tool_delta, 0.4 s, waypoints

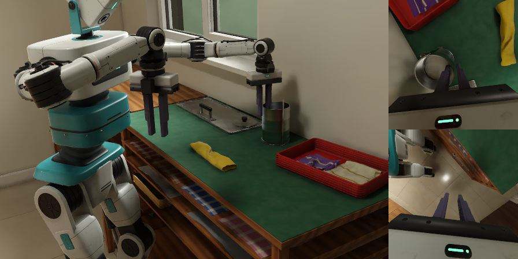R -125 440 1166, -1 100 0, 91 0 -41, 29. L 246 572 1670, -1 100 0, -96 -1 -29, 20. Base. Camera 702, -2 35 94, 100 5 0

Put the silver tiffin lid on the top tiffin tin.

L498502460500500498500 B500500500
